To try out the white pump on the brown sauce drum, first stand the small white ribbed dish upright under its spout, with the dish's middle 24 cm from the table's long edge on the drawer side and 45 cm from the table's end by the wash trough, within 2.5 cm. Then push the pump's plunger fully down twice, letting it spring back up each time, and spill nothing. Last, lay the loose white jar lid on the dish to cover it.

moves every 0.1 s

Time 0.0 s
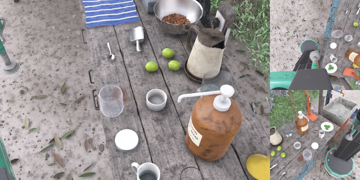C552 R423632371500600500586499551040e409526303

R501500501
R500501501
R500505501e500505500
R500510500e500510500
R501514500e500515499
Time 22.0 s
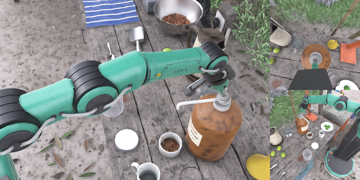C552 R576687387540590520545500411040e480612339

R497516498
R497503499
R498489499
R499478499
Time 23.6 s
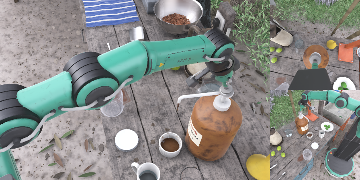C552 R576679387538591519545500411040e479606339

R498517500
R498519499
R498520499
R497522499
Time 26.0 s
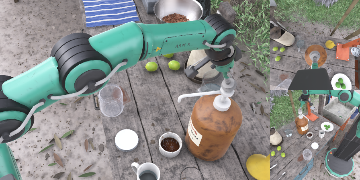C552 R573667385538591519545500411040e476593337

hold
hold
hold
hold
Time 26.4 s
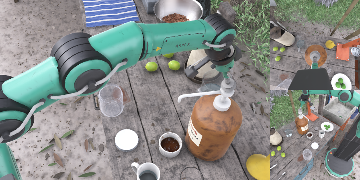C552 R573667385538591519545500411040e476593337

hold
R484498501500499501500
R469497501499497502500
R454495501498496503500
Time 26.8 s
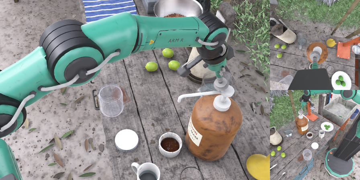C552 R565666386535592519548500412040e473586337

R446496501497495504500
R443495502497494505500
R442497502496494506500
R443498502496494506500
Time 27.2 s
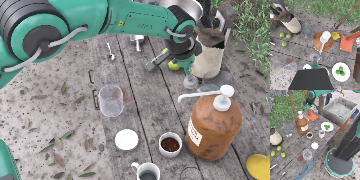C552 R541665387528594517555499416040e461570336

R443499501496494505500
R444505500497494505500
R446514500497494506500
R452526499497495505500
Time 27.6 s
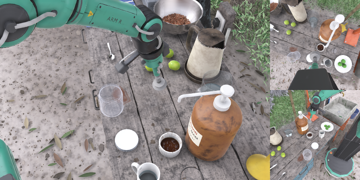C552 R518669387520597515562500421040e451561335

R460536499499496502500
R468545498500497501500
R475550497500497500500
R479552497500497500500
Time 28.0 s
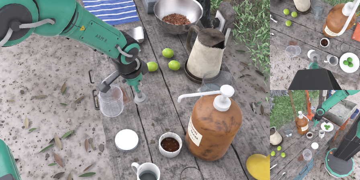C552 R505688386518597515565500424040e450564339

R480552497500497500500
R480553497500497500500
R480553497
R480552497501498500500
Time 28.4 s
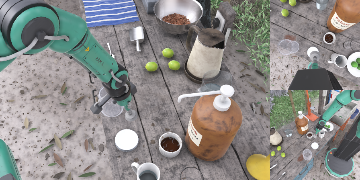C552 R497711385517597516568500427040e454575345

R481551497501497500500
R484552498500497499500
R487552500500498499500
R491550503
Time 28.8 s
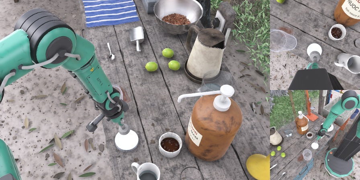C552 R491733385517597517571500429040e458591352

R497545504
R501537504
R502528504
R502515503
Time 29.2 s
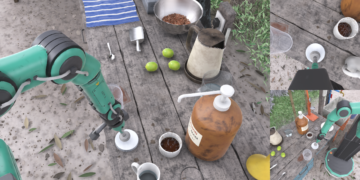C552 R492748387517597517571500429040e460607355

hold
hold
R499499499
hold
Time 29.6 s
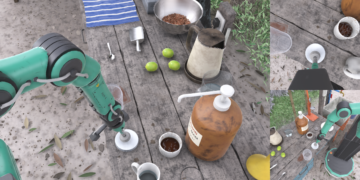C552 R492749387517597517571500429040e460608355

hold
hold
hold
hold
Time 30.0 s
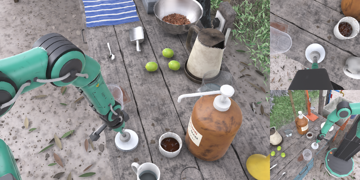C552 R492749387517597517571500429040e460608355

R500500499
hold
R500499500
Re502499502
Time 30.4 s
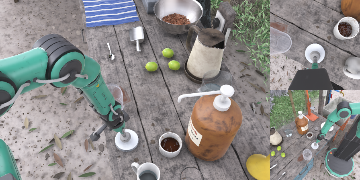C552 R492749387517597517571500429040e460608354

Re502499503
Re503498503
Re503498503
R499499500500500500500
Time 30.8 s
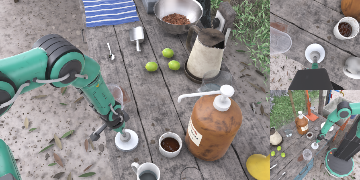C552 R492749387517597517571500429040e460608354

hold
hold
hold
hold
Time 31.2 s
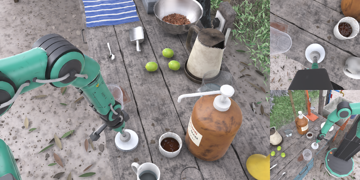C552 R492749387517597517571500429040e460608354

hold
hold
hold
hold
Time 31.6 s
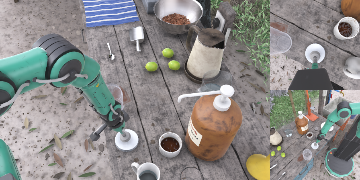C552 R492749387517597517571500429040e460608354

hold
hold
hold
hold
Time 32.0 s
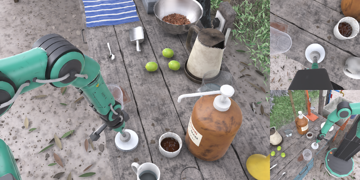C552 R492749387517597517571500429040e460608354

hold
hold
hold
hold
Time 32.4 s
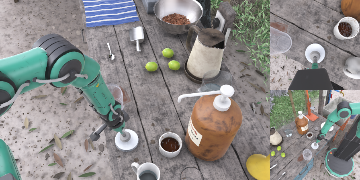C552 R492749387517597517571500429040e460608354

hold
hold
hold
hold
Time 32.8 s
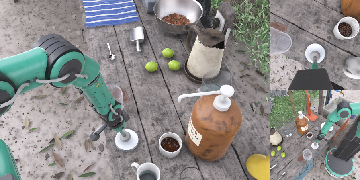C552 R492749387517597517571500429040e460608354

hold
hold
hold
hold
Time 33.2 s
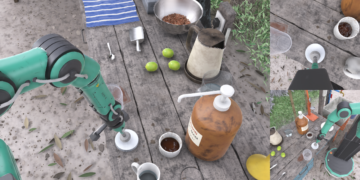C552 R492749387517597517571500429040e460608354

hold
hold
hold
hold
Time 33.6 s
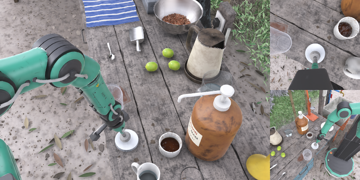C552 R492749387517597517571500429040e460608354

hold
hold
hold
hold
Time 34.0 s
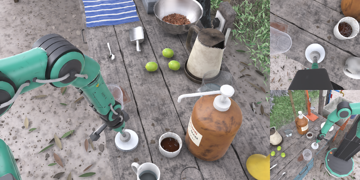C552 R492749387517597517571500429040e460608354

hold
hold
hold
hold
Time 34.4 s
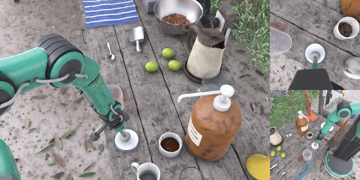C552 R492749387517597517571500429040e460608354

hold
hold
hold
hold
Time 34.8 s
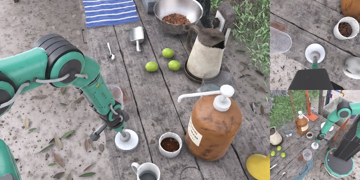C552 R492749387517597517571500429040e460608354

hold
hold
hold
hold
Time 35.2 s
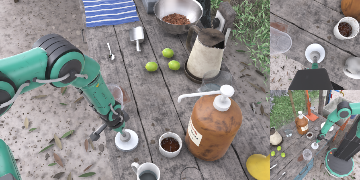C552 R492749387517597517571500429040e460608354

hold
hold
hold
hold
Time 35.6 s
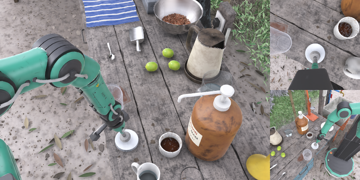C552 R492749387517597517571500429040e460608354

hold
hold
hold
hold
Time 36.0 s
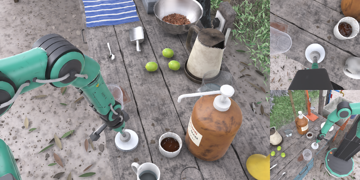C552 R492749387517597517571500429040e460608354

R500505500
R501510501
R502513502
R502513502
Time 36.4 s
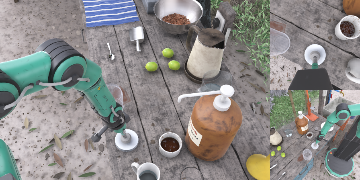C552 R493753387517597517571500429040e460612355

R501513501
R502511502
R501506501
hold
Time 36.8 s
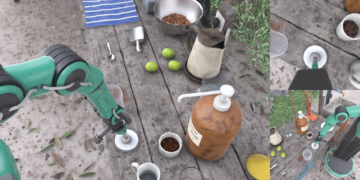C552 R494756388517597517571500429040e461617355

hold
R498501499500500500460
hold
hold
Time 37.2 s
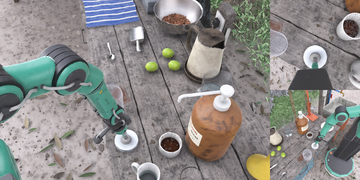C552 R494757388517597517571500429000e461617355

R499500499
hold
hold
hold
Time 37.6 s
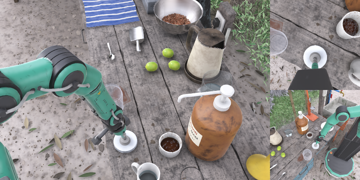C552 R493756387517597516571500429000e461617356

hold
R502499503
R501489502501501499500
R501478501501502499500
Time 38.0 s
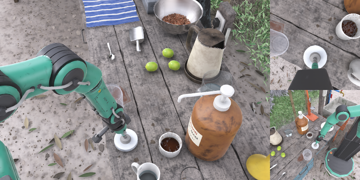C552 R493753388517597517570500429000e460615355

R503471500500503500500
R507471499500505500500
R519477498500506500500
R532487496500506499500
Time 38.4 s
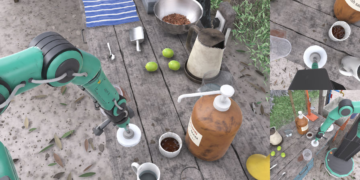C552 R498742386518597515565500424000e460605353

R542495495500505499500
R546500494501505499500
R547503494501506499500
R547503494501506498500
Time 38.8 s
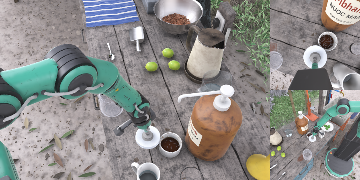C552 R517742383519597514558500419000e468610348

R547503494500506498500
R545503495500505499500
R538503496500504499500
R528502497501503499500
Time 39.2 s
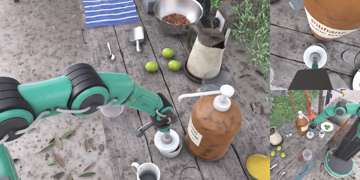C552 R534743380520597512553500415000e474619344

R516501499
R506501501500501498500
hold
hold
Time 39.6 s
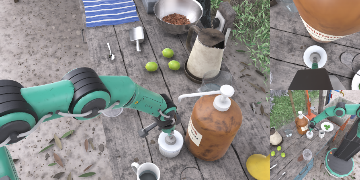C552 R537743380521597512552499414000e474622343

hold
hold
hold
hold
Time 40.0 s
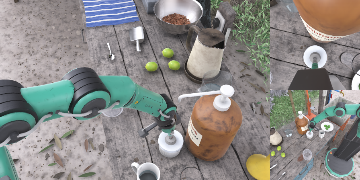C552 R537743380521597512552499414000e474622343

hold
hold
R501502502
R502504503
